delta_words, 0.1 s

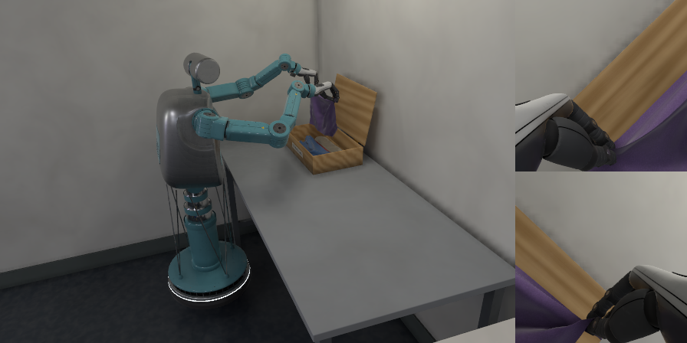R 325 625 1994, 62 77 18, 73 -64 22, 0, tips 14 42 124, 21 50 125, 2 46 125. L 253 634 2235, 26 96 7, -93 27 -25, 0, tips 15 -40 126, 21 -51 126, 2 -49 125. Base. Camera 963, -4 44 90, 100 8 0

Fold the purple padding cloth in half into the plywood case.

R right 4 down 1 away 2 tipaway 0t505529486i498483492m502491495 L right 4 down 2 away 2 tipaway 0 open 1t504467485i498521490m502509495 B500500500
